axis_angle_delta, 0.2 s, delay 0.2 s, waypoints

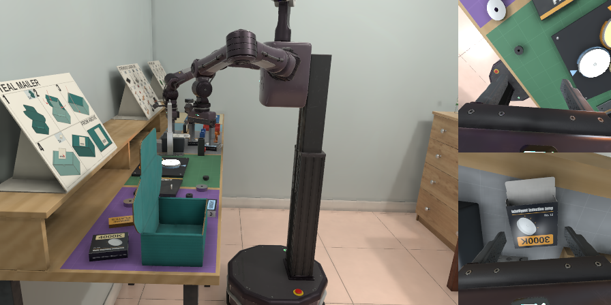R 594 -342 59, 0 0 -100, 28 -96 0, 98. L 390 221 153, -1 0 -100, 80 -60 -1, 89. Base. Camera 311 1614 504, -2 -96 -28, -100 1 3

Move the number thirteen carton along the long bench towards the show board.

right position: -3.0 2.0 6.0; rotation: 0.29 -0.28 0.91 0.3
left position: 0.0 0.0 0.0; rotation: -0.62 -0.26 0.74 0.2
base: 0.0 0.0 0.0
